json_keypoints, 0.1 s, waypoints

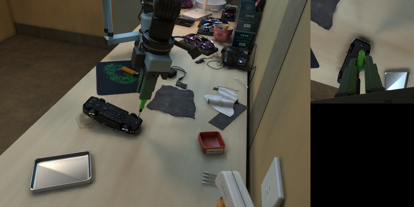R 442 -256 137, -15 -14 -98, 97 -21 -11, 14. Camera 901 -485 484, -70 40 -60, 47 88 4
{"arm": {"points": [459.6, -238.7, 254.0, 425.4, -252.4, 138.6, 458.8, -259.6, 134.6]}}

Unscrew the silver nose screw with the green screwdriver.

{"arm": {"points": [460.9, -239.6, 252.0, 433.7, -266.4, 137.5, 452.1, -247.2, 131.8]}}
